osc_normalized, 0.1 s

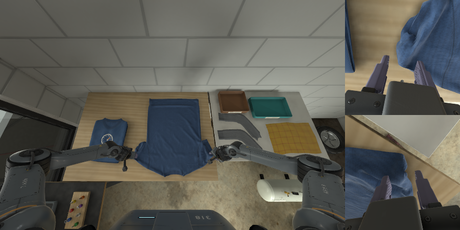R 257 -313 66, 0 0 -100, -74 -68 0, 46. L 257 303 67, 0 0 -100, -13 -99 0, 49. Base. Head 0 69. Camera 216 0 1013, 36 0 -93, 0 -100 0

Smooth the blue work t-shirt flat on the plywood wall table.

[0.005, -0.001, -0.059, 0.000, 0.003, -0.030, 0.03, 0.004, -0.003, -0.057, 0.000, 0.000, 0.000, -0.03, 0.000, 0.000, 0.000, 0.000, 0.000]
